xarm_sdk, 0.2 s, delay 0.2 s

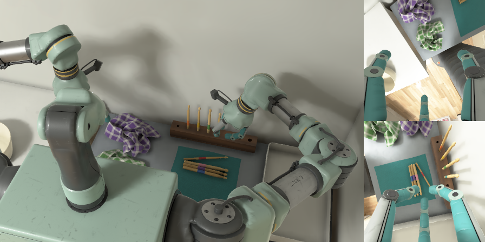R 549 -166 166, 5 37 -93, 72 -66 -22, 23, tips 0 -20 146, 17 10 146, -17 10 146. L 397 218 317, 0 0 -100, 0 -100 0, 142, tips 0 82 147, 71 -41 147, -71 -41 147. Camera -302 -239 1205, 63 15 -76, 24 -97 0
right.set_servo_cartesian([549.2, -166.3, 166.2, -166.5, -17.5, 43.2])
right.set_gripper_position(140)
right.move_thumb(0.0, -20.2, 146.5)
right.move_index(16.7, 9.9, 146.4)
right.move_middle(-16.8, 10.0, 146.4)
left.set_servo_cartesian([397.0, 217.9, 316.8, 180.0, 0.1, 0.0])
left.set_gripper_position(850)
left.move_thumb(0.0, 82.0, 146.6)
left.move_index(71.1, -41.0, 146.5)
left.move_middle(-71.1, -41.0, 146.5)

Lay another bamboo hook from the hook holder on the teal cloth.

right.set_servo_cartesian([571.0, -159.2, 174.7, -180.2, -16.2, 58.2])
right.move_thumb(0.0, -20.3, 146.6)
right.move_index(16.5, 9.9, 146.4)
right.move_middle(-16.7, 10.0, 146.4)
left.set_servo_cartesian([397.1, 217.8, 316.8, 179.9, 0.1, 0.1])
